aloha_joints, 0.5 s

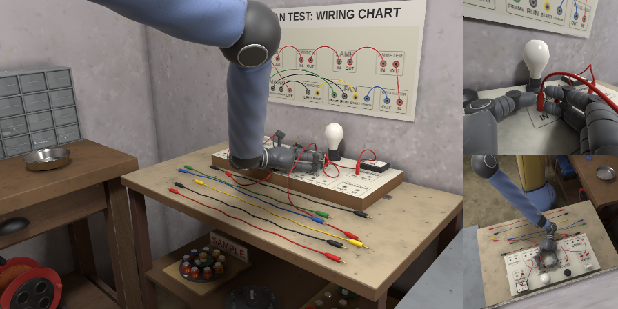R joints 68 27 -126 65 22 -77 -153, 1039 -373 63, 83 -54 -13, -55 -84 0, 11, tips 0 -19 158, 15 15 159, -15 15 159. Torso joints 919. Base. Camera -94 -909 496, 75 58 -32, 60 -80 -4
[1.184, 0.465, -2.197, 1.137, 0.379, -1.336, -2.676, 0.08, 0.000, -0.019, 0.158, 0.015, 0.015, 0.159, -0.015, 0.015, 0.159, 0.919, 0.000, 0.000, 0.000]

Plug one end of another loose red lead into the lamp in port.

[1.185, 0.465, -2.201, 1.137, 0.382, -1.336, -2.673, 0.12, 0.000, -0.020, 0.158, 0.015, 0.021, 0.161, -0.015, 0.020, 0.161, 0.919, 0.000, 0.000, 0.000]
